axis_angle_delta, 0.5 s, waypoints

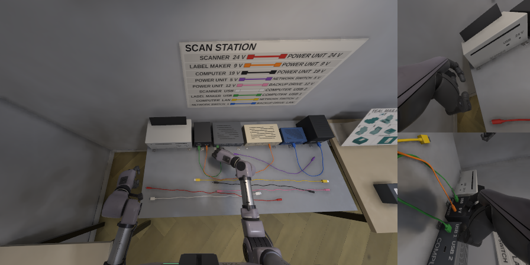R 457 -135 96, 70 6 -71, 7 99 15, 8, tips 15 30 109, 22 63 110, 5 43 74, -11 40 66, -27 38 59. L 293 333 167, 10 2 -99, -98 -19 -10, 13, tips 16 -27 108, 23 -66 109, 5 -43 74, -11 -40 66, -27 -38 59. Base. Head 0 66. Camera 219 0 934, 41 0 -91, 0 -100 0

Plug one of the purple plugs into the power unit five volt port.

right position: -2.3 -11.7 -1.0; rotation: 0.09 0.56 -0.82 34.2; gripper: 0.9; thumb: 0.0 -0.1 0.0; index: 0.0 0.1 0.0; middle: 0.0 0.0 0.0; ring: 0.0 0.0 0.0; little: 0.0 0.0 -0.1
left position: 0.0 0.0 0.0; gripper: 1.3; thumb: -0.1 0.0 0.0; index: 0.0 0.0 0.0; middle: 0.0 0.0 -0.1; ring: 0.0 0.0 0.0; little: 0.0 0.0 0.0
